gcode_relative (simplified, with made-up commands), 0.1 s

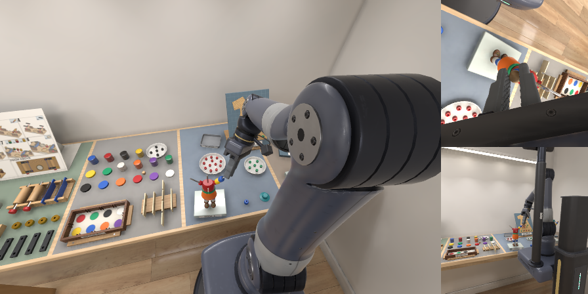R 317 44 226, -33 41 -85, -58 62 52, 15. Base. Camera 18 137 700, 66 -14 -74, -21 -98 0

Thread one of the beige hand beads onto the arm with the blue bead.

G91 G1 X0.2 Y1.5 Z-1.8 A0.0 B0.0 C0.0 S8.0
